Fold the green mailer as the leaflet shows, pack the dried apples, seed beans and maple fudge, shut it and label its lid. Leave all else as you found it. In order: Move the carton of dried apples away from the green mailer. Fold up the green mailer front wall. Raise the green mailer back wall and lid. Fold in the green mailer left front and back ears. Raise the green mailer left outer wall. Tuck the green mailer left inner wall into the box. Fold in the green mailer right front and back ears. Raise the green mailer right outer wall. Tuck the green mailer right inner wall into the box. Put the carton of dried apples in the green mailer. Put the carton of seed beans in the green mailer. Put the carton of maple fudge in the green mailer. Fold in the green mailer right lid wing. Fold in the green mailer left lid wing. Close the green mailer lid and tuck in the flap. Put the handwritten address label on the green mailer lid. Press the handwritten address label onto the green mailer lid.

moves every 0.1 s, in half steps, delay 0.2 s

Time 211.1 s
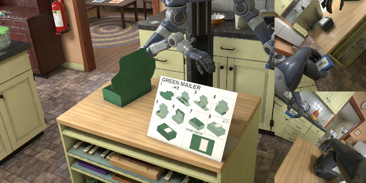C528 R573688646528592472566460436058t515510624i521583626m504583625r487584621l473586609e492688723 L663690652500600500570500572045t516484625i521424625m504424625r488424622l472419609e686692723

B488493509
B481490514
B475486518
Ll500502500 B469482522
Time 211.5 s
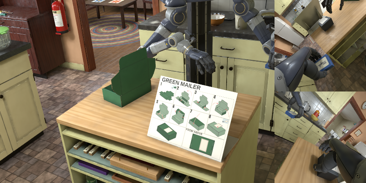C528 R574688647529592473567461437058t515510624i521583626m504583625r487584621l473586609e491688724 L663690655500600500569500573045t516484625i521424625m504424625r488424622l472421609e684692726

B464479526
B460477530
B455474533
Lt499482497l500502500 B451471537
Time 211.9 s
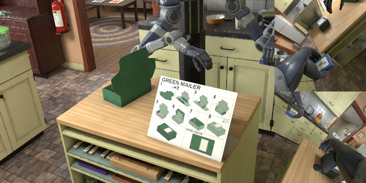C528 R570688660531592475571460442058t515510624i521583626m504583625r487584621l473586609e481688731 L659690674500600500563500578045t516484625i521424625m504424625r488424622l472423609e673692750

B447468539
B444466541
B442465543
B441464545
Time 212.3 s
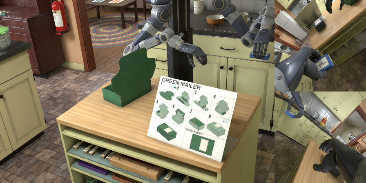C528 R566688674533592478577460450058t515510624i521583626m504583625r487584621l473586609e471688736 L653690698500600500555500584045t515484625i521424625m504424625r488424622l472425609e661692771

Lt500482497i500509499l500501500 B440464546
B439463546
B439463545
B439464545
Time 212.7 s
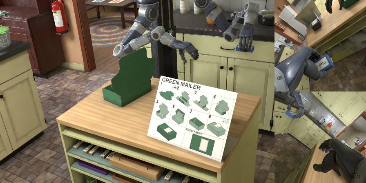C528 R557688694536592483583460460058t515510624i521583626m504583625r487584621l473586609e455688741 L640690729500600500543500590045t515484625i521424625m504424625r488424622l472425609e638692803

Lt501482497l500502500 B441465544
B443466542
B446467540
B449470538
